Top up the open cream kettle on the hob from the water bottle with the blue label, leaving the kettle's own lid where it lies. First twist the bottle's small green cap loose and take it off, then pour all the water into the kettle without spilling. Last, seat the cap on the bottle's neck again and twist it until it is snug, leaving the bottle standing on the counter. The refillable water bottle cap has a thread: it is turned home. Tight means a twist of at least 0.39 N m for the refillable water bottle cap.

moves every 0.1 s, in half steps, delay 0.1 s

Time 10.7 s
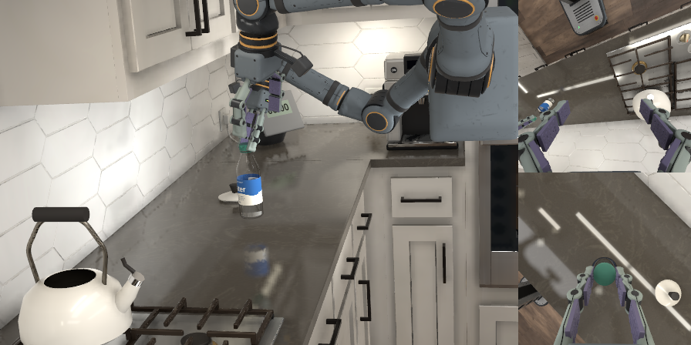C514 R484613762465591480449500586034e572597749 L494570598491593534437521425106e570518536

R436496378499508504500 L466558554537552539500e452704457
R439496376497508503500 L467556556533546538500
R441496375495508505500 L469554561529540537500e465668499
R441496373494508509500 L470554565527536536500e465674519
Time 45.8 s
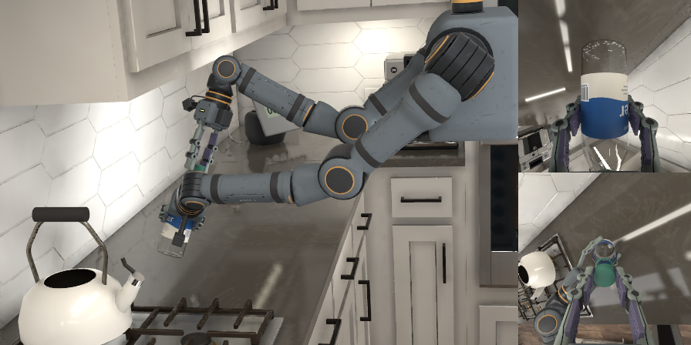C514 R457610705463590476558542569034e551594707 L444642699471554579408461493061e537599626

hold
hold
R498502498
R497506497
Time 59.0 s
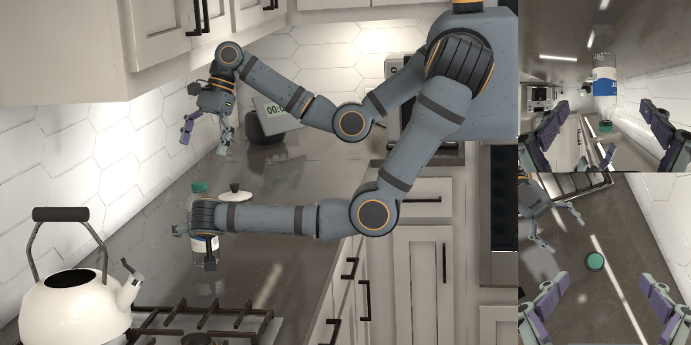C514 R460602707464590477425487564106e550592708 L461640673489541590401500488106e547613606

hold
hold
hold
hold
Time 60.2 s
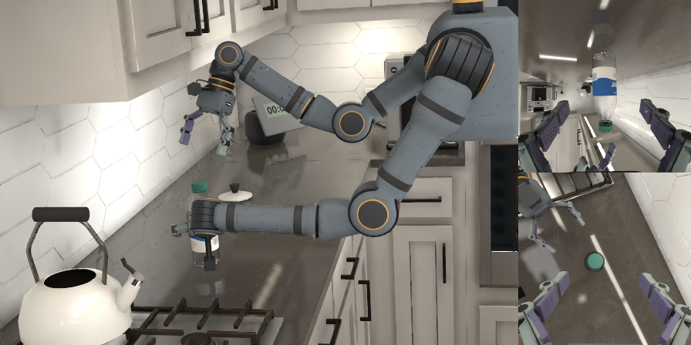C514 R460602707464590477425487564106e550592708 L461640674489541591401500488106e547613606

done
